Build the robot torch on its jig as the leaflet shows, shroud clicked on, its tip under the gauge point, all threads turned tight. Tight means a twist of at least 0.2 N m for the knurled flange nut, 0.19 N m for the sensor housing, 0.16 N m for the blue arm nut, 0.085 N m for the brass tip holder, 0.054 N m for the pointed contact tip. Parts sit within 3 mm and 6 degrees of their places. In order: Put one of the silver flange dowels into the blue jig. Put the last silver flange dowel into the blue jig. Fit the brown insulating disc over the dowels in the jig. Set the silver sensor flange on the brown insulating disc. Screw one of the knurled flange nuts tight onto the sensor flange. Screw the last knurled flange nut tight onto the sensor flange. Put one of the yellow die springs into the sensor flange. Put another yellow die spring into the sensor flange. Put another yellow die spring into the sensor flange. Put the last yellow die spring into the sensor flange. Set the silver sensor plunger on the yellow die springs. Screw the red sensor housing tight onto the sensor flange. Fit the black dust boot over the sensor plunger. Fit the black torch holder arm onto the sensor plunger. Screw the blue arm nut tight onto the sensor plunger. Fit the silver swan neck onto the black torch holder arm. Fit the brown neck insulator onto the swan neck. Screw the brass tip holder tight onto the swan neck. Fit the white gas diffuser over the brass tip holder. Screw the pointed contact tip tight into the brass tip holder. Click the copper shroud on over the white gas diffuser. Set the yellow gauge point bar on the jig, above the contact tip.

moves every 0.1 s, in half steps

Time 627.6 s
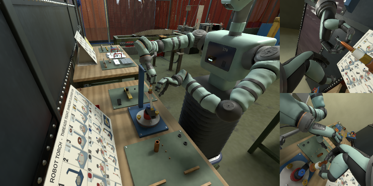C533 R516583402499600504538504407004t514524591i516545593m505536562e533554486 L526584384442555440538584539035t513484605i520437605m505437605e594585353

R502498501499526502500t501509496i501495495m500500497
R500496503499544502500t501506498i501495497
R502496504499552502500t501506498i501494497m500500497
R500496503499552502500t501507497i501493496m500500497
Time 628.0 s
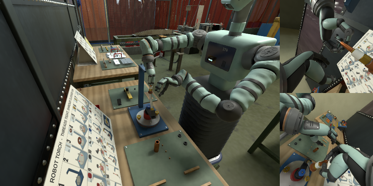C533 R516584403499600504504504400001t515527590i516545591m505537559e533554492 L526584384442555440538584539035t513484605i520437605m505437605e594585353

R500496503500552503500t501508496i501492495
R502496501500554503500t501509496i502491495m500500497
R502496501499554502500t501511495i502490494
R500496503497552503500t502512494i502489493m500500497
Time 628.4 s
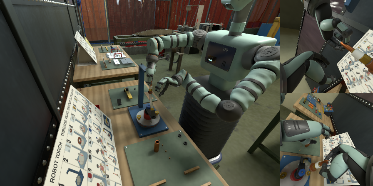C533 R516583403499600504464503407001t514527590i516545591m505537556e532550496 L526584384442555440538584539035t513484605i520437605m505437605e594585353

R502496504500552503500
R502496504499554502500t502513493i503487492m500500498e499484489
R503496503499554502500m500501498
R503496503500552503500
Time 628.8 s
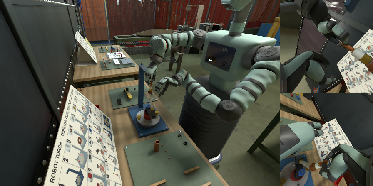C533 R515583404499600503430502429001t514527590i516545592m505537553e532546494 L526584384442555440538584539035t513484605i520437605m505437605e594586353

R503496503500552503500
R503496503499554502500
R503496503499554502500
R503498503502554501500
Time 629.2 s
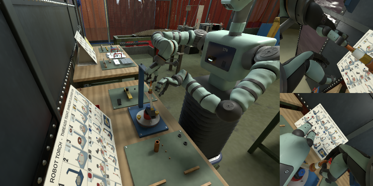C533 R515583404499600503407500463001t514527590i516544592m505538553e532541488 L526584384442555440538584539035t513484605i520437605m505437605e594586353

R503496503502552501500
R504496501500548503500
R503496503500530503500
R503496503
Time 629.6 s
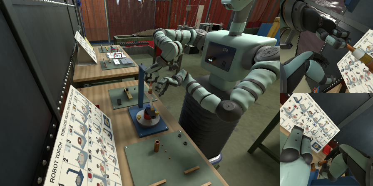C533 R516583405498600504401499490001t514527590i516544592m505538553e534535480 L526584384442555440538584539035t513484605i520437605m505437605e594586353

R503496503500502500500
hold
hold
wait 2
R503496500
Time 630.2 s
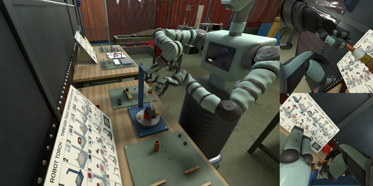C533 R516583405498600504400499491001t514527590i516544592m505538553e534535480 L526584384442555440538584539035t513484605i520437605m505437605e594586353

hold
R504496501
hold
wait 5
R501498498500498500500t501507497i501493496
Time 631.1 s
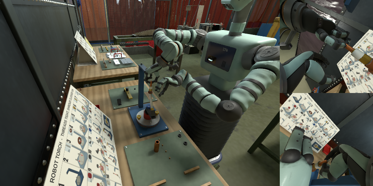C533 R516583404498600504400499491001t514527590i516544592m505538553e534535480 L526584384442555440538584539035t513484605i520437605m505437605e594586353

R503498497500494500500t499500500i500499500
R501498496498492499500t500499500i500501500
R499498494500484497500t500498500i500502500
R501498496501454498500t501498500i500502500
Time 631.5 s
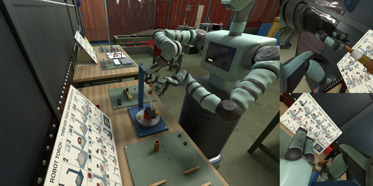C533 R516583403499600504402500478004t514526590i516546592m505538553e534537481 L526584384442555440538584539035t513484605i520437605m505437605e594586353

R503498500501424498500t500497500i499503500
R502498504501410496500t500494500i499509499m500499504
R502496504501408496500t500497500m500500505
R500496503500408497500t500501500i499505500m500500505
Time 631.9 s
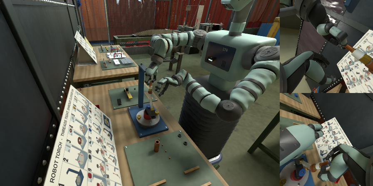C533 R516583403499600505438503422012t514521591i515554591m505537556e532545492 L526584384442555440538584539035t513484605i520437605m505437605e594585353

R502498501498414496500m500500505
R501498498498446496500m500500504
R500496500498482499500m500500504
hold
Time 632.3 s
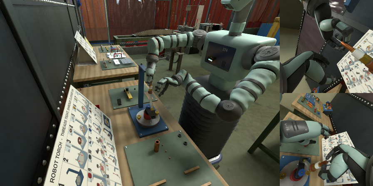C533 R516583403499600504466503406010t514523591i514555592m505537561e532550496 L526584384442555440538584539035t513484605i520437605m505437605e594586353

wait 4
R503498500
hold
R503498500
hold
hold
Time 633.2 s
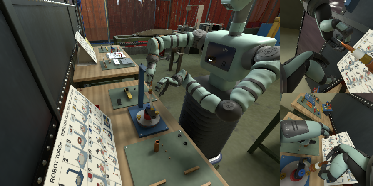C533 R516583403499600504466503406010t514524591i514555592m505537562e532550496 L526584384442555440538584539035t513484605i520437605m505437605e594586353

R504498501499502502500t500502500i500497500
R504498501499504502500t501504500i501495500
R504496501499504502500i501494500
R503496503499504502500t500504500i501494500
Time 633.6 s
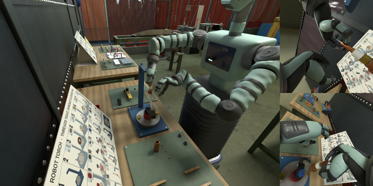C533 R516583403498600503464502407005t515526591i515551592m505537562e532550496 L526584384442555440538584539035t513484605i520437605m505437605e594586353

R502498501500504500500i501494500
R502498501500504500500i501494500
R503498500500504500500t500500499i500497498
R503498500500506500500t501507495i501492494m500500498
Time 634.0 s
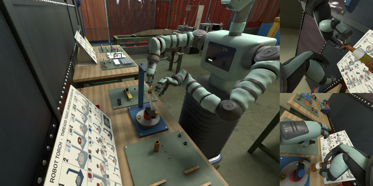C533 R516584403498600503461502408002t514527591i516546593m505537562e532550496 L526584384442555440538584539035t513484605i520437605m505437605e594586353

Rt502513492i502488490m500500497
R502496501500506500500t502515491i503487490
R502496504499522502500t502515492i503486491m500500497
R503496503499536502500t501511495i501490494
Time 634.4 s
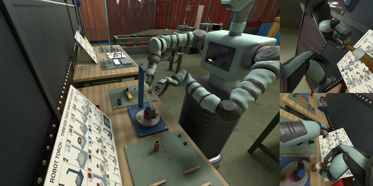C533 R516584403498600503455502410001t515528590i516546591m505537559e532549496 L526584384442555440538584539035t513484605i520437605m505437605e594586353

R503496503500540500500t501508497i501492496m500500497
R503496503500542500500
R503496503500542503500m500500497e501492480
R503496503500542503500
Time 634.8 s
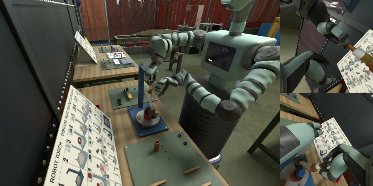C533 R516584404498600503427500432001t515528590i516546592m505537556e532546493 L526584384442555440538584539035t513484605i520437605m505437605e594586353

R503496503499542502500t501509496m500500498
R503496503499540502500t501508496m500500498
R503498503500540500500t502508496
R503496503500542500500m500501498
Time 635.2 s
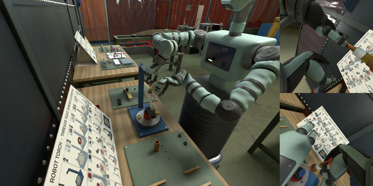C533 R516584404498600502409499458001t514528590i516546592m505537553e532542488 L526584384442555440538584539035t513484605i520437605m505437605e594586353

R503496503500542503500
R503498503500542503500
R505496504500542500500t503510495i502491494
R505496504500540500500t503509496i502492495
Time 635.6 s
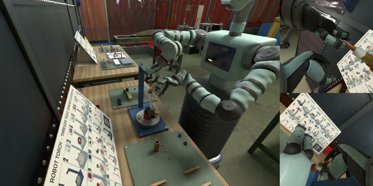C533 R516584405498600503401499489002t513528590i516546592m505538552e534537481 L526584384442555440538584539035t513484605i520437605m505437605e594586353

R503496503499524502500
Rt503511495i501490494
Rt502508497i498493496
hold
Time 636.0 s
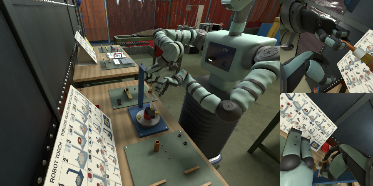C533 R516584405498600502400498499001t514528590i518545592m505538552e534535479 L526584384442555440538584539035t513484605i520437605m505437605e594586353

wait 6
Rt504508496
R503496503
hold
hold
R500496500501498498500t502506497i499493496
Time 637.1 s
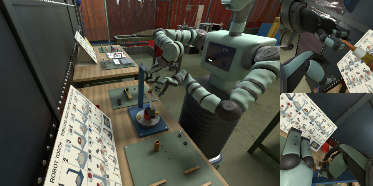C533 R516583405498600502400498499001t515528590i518546592m505538552e534535479 L526584384442555440538584539035t513484605i520437605m505437605e594586353

R498496499501496498500t500502499i499498499
R498496499501492498500t500499500i501500500
R498496499501484498500t500499500i501501500
R501498498501454498500t500498500i501502500
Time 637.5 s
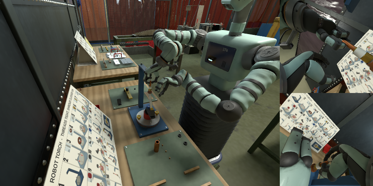C533 R516583404499600504401500487003t515527591i518546593m505538552e534536480 L526584384442555440538584539035t513484605i520437605m505437605e594586353

R502498501500422497500t500497500i501503500
R500498503500410497500t499494501i500507500m500500502
R500498503500414497500t499497500i498507499m500499505
R500496503498446499500t499500500m500498506
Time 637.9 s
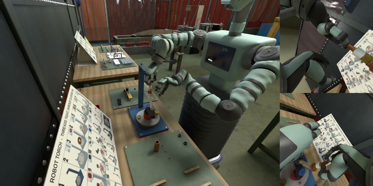C533 R515583404499600504427502432010t515523591i517553592m505537555e532546492 L526584384442555440538584539035t513484605i520437605m505437605e594586353

R502496501m500499506
Ri498501500m500500505
R504498498500500500500m500500504
Ri499500500
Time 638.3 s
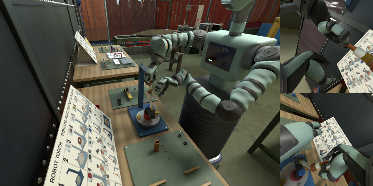C533 R515583404499600503429501429009t514524591i515555592m505537561e532547494 L526584384442555440538584539035t513484605i520437605m505437605e594586353

hold
hold
hold
hold
R502496501499502502500t500505500i500495500
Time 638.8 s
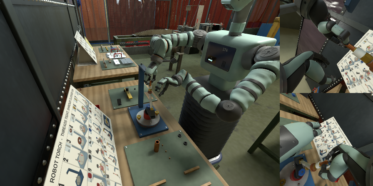C533 R515583404499600503429501430008t514524591i515554592m505536562e532547494 L526584384442555440538584539035t513484605i520437605m505437605e594586353

R502496504
R502496504499504502500i500495500
Ri501495500
R502498501500504500500i500495500
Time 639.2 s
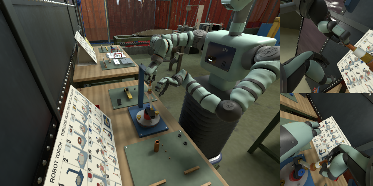C533 R515583405498600502427500431001t514528591i515549592m505536562e532547494 L526584384442555440538584539035t513484605i520437605m505437605e594586353

R502498501500506500500t500497499i500499499
R503498500500506500500t501504496i501495496m500500499
R503498500500504500500t502511493i503489492m500500497
R502496501500504500500t502516491i503486491
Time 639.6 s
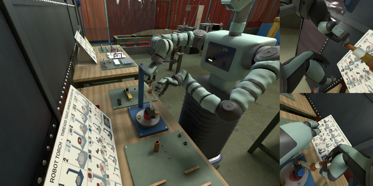C533 R515584405498600502425500434000t515529589i516547590m506536560e532547494 L526584384442555440538584539035t513484605i520437605m505437605e594586353

R503496503500504500500t502513493i503489493m500500497
R503496503500504500500t502510496i502491496m500500497
R503496503500508500500t501507497i501494497
R503496503499520502500m500500497
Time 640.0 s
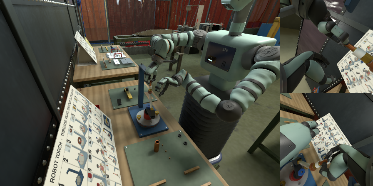C533 R515583405498600502421500439000t515529590i517547591m506536557e532546493 L526584384442555440538584539035t513484605i520437605m505437605e594586353

R503496503499530502500
R503496503500536500500m500500497
R503496503500538500500
R503496503500538503500
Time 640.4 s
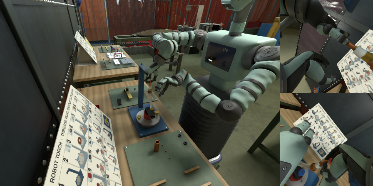C533 R515583405498600502408499460000t514529590i516547591m506537554e532543489 L526584384442555440538584539035t513484605i520437605m505437605e594586353

R504496501500538503500
R503496503499538502500t503507497m500501499
R503496503500538500500
R503496503500538500500
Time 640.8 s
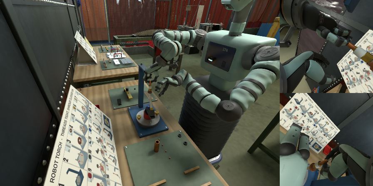C533 R515583406498600502401498488000t513529590i516546591m506537553e533538483 L526584384442555440538584539035t513484605i520437605m505437605e594586353

R504496501499536502500
R504496501499522502500
hold
hold
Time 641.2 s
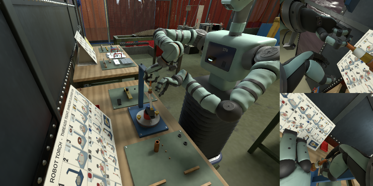C533 R516583406498600502400498505000t514529590i516546591m506537553e535535479 L526584384442555440538584539035t513484605i520437605m505437605e594586353

hold
hold
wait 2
R503498500501498498500t501503499i500497499
R501498498501494498500t500500499i500499500
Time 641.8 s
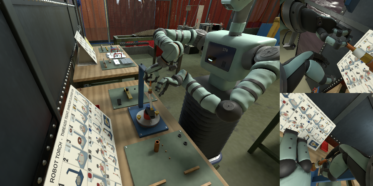C533 R516583405499600502400498504000t514529590i516546591m506537553e535535478 L526584384442555440538584539035t513484605i520437605m505437605e594586353

R499498494501492498500t500499500i500501500
R499498492501484498500t500498500i500502500
R502498494501450498500t500498500i499503500
R503498500501416498500t500497500i499503500
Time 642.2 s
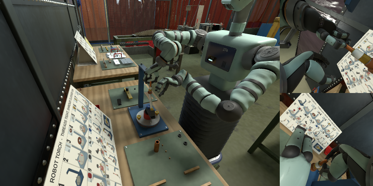C533 R516584404499600503403500475004t514527590i515549591m506537553e534539481 L526584383442555440538584539035t513484605i520437605m505437605e594586353

R503498503500404497500t500496500i499504500
R502496504500408497500i499504500m500500501
R500496503498442499500t501499500m500499504
R500498500497480500500i500502500m500499506
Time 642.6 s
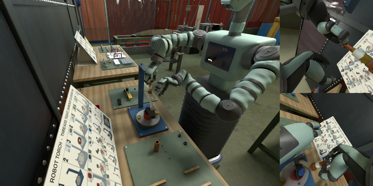C533 R515584404499600503429501430008t514524590i515553591m506537555e532547493 L526584384442555440538584539035t513484605i520437605m505437605e594586353

Rt501501501m500499506
R504496498m500500505
Rm500500504
hold
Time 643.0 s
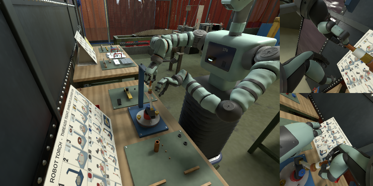C533 R516584404499600503429501429008t515524591i515554591m506536561e532548494 L526584384442555440538584539035t513484605i520437605m505437605e594586353

hold
hold
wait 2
R503498500500502500500t500505500i500496501
R502498501500504500500
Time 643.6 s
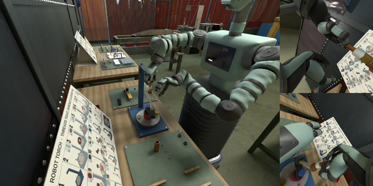C533 R516584404499600502429501430007t515525591i515553591m506536562e532548494 L526584384442555440538584539035t513484605i520437605m505437605e594586353

R502496501500504500500i501495500
R502496501500504500500i501495500
R503498500500504500500i501495500
R503498500500504500500t500500498i500497498
